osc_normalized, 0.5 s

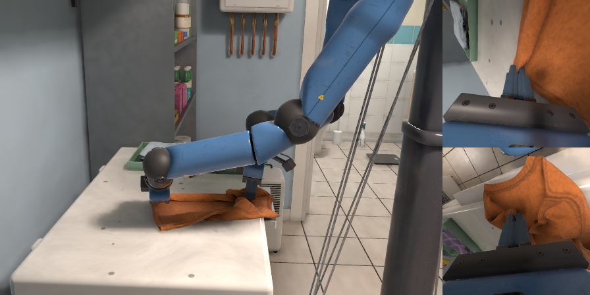R 344 9 32, 7 -34 -94, 15 93 -33, 4. L 590 33 28, 14 -75 -64, -11 64 -76, 4. Base. Camera 394 1151 502, 3 -96 -29, -100 -4 2

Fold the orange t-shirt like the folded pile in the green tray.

[-0.003, 0.004, -0.021, -0.010, 0.010, -0.015, 0.76, -0.003, 0.007, -0.004, 0.000, 0.000, 0.000, 0.60, 0.000, 0.000, 0.000]
